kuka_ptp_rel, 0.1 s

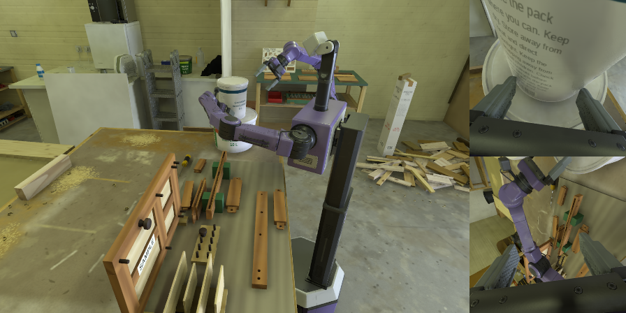R joints 153 56 80 122 107 72 94, 376 -56 468, 46 59 -66, -45 -49 -75, 94. L joints 99 20 85 64 123 69 -78, 606 -59 252, -2 -80 -60, -100 2 1, 94. Torso joints 787. Base. Camera -209 1252 866, 43 -75 -51, -87 -50 0

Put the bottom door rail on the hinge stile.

L: PTP_REL {A1 -0.18, A2 -0.81, A3 0.17, A4 -1.30, A5 0.09, A6 1.05, A7 -1.46}
